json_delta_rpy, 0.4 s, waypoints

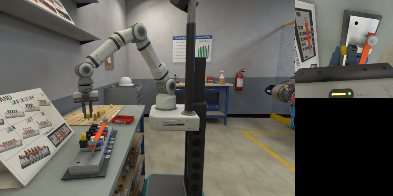R 456 384 130, 0 -1 -100, -92 -39 0, 17. Base. Camera 89 1102 347, 9 -98 -18, -100 -9 -2

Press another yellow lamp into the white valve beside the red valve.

{"arm": {"position": {"x": -46.4, "y": 109.6, "z": 14.0}, "rotation": {"roll": 0.3, "pitch": 0.0, "yaw": 2.0}, "grip": 0.07}, "base": {"forward": -0.1, "left": 0.0, "turn_left": 0.0}}
